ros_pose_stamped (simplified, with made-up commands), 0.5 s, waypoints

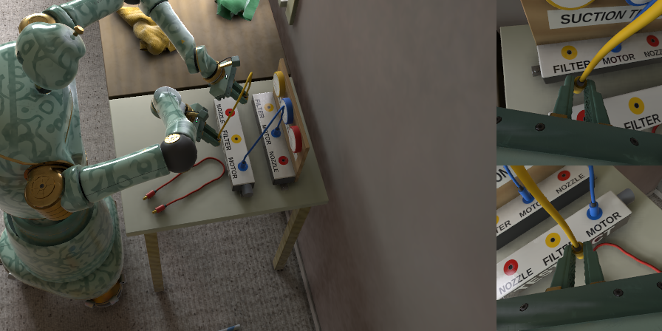R 548 -24 111, 66 -27 -70, -38 -92 0, 13. L 664 117 107, 67 -27 -69, -39 -92 -2, 15. Base. Camera 320 -898 1652, 18 44 -88, 97 -21 9
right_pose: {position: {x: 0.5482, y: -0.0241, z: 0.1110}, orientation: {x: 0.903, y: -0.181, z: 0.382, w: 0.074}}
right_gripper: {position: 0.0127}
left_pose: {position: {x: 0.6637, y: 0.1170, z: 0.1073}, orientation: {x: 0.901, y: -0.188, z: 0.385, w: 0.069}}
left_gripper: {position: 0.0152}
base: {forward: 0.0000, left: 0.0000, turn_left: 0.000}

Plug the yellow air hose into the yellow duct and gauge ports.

right_pose: {position: {x: 0.6118, y: 0.0067, z: 0.0973}, orientation: {x: 0.896, y: -0.181, z: 0.398, w: 0.074}}
right_gripper: {position: 0.0002}
left_pose: {position: {x: 0.7426, y: 0.1089, z: 0.0976}, orientation: {x: 0.893, y: -0.188, z: 0.403, w: 0.072}}
left_gripper: {position: 0.0000}
